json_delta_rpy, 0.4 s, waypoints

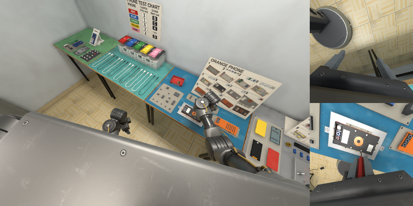R 529 -216 113, 0 0 -100, 20 -98 0, 16. L 309 287 64, 0 0 -100, 80 60 0, 94. Base. Camera 115 17 842, 50 13 -86, 26 -97 0

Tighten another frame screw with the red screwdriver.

{"right": {"position": {"x": 1.2, "y": 0.4, "z": -4.2}, "rotation": {"roll": 0.0, "pitch": 0.0, "yaw": 23.0}, "grip": 0.00}, "left": {"position": {"x": 0.0, "y": 0.1, "z": -0.1}}}
